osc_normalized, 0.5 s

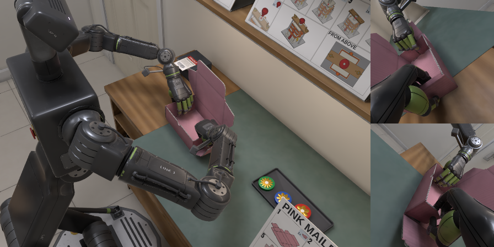R 460 -77 831, 16 21 -96, 2 98 22, 0, tips 16 38 105, 19 52 108, 7 45 63, -10 43 56, -13 38 88. L 465 120 826, 0 -4 -100, 2 100 -4, 13, tips 16 -36 122, 22 -63 125, 4 -63 125, -13 -63 121, -27 -61 109. Base. Camera -70 -857 1893, 35 60 -72, 86 -51 -1

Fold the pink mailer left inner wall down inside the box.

[-0.018, 0.020, 0.292, -0.001, 0.009, -0.034, 0.48, -0.023, -0.172, 0.040, -0.032, 0.199, 0.030, 0.000, 0.001, 0.035, 0.002, -0.013, 0.038, -0.006, -0.008, -0.120, -0.001, -0.002, -0.049, -0.002, -0.001, 0.004, 0.99, 0.000, 0.000, 0.000, 0.000, 0.000, 0.000, 0.000, 0.000, 0.000, 0.000, 0.000, 0.000, -0.007, 0.005, -0.001, 0.000, 0.001, 0.001]
